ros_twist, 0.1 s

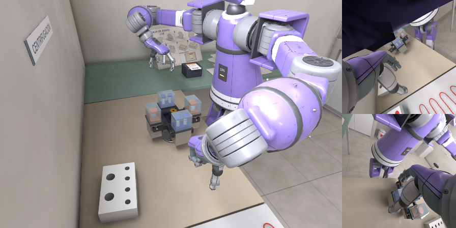R 236 -205 271, 0 1 -100, -60 80 1, 86, tips 15 -4 124, 23 97 125, 6 97 125, -10 40 66. L 467 370 251, 0 0 -100, 34 94 0, 61, tips 15 -9 124, 24 -84 125, 6 -84 126, -10 -40 66. Base. Camera 733 610 657, -46 -68 -56, -83 56 0

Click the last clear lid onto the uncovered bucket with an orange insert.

finished: true
